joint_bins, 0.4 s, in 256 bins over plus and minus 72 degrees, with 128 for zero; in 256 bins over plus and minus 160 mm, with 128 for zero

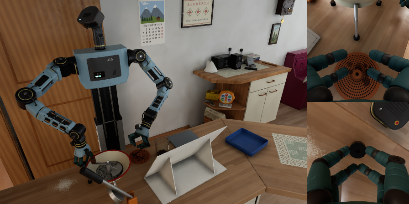R joints 64 51 -106 100 64 -58 -64, 397 -231 941, 0 0 -100, -54 84 0, 25, tips 19 -21 131, 19 20 131, -19 7 127, -19 -8 127. L joints 12 40 -50 102 -127 33 -114, 439 55 980, 39 -64 -66, -86 -52 0, 32, tips 19 25 109, 19 -24 109, -19 -24 109, -19 25 109. Torso joints 934. Base. Camera 1368 -198 1765, -83 34 -45, 40 92 -4

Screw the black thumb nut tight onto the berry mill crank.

128 128 128 128 128 128 128 22 128 128 128 128 128 128 128 128 128 128 128 128 128 128 128 128 128 128 128 73 128 128 128 128 128 128 128 128 128 128 128 128 128 128 128 128
